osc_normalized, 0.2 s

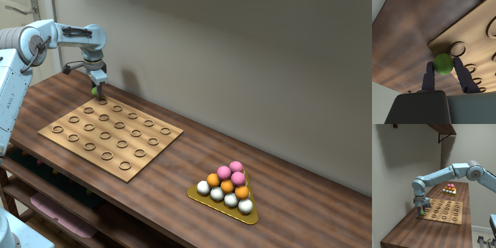R 683 217 49, 0 1 -100, -43 -90 -1, 35. Base. Camera -147 -617 758, 71 38 -59, 52 -85 8

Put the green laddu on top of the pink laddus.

[-0.017, -0.067, 0.153, 0.001, 0.000, 0.035, 0.10, 0.000, 0.000, 0.000]
